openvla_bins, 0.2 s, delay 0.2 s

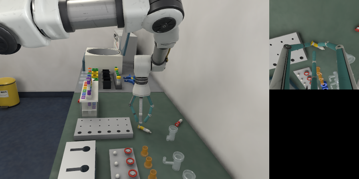R 32 159 873, 0 94 35, 82 20 -53, 32, tips 0 -22 200, 19 11 199, -19 11 199. Base. Camera 541, 8 -91 -40

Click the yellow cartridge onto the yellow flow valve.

127 137 133 129 128 128 46 128 128 128 128 128 128 128 128 128 128 128 128
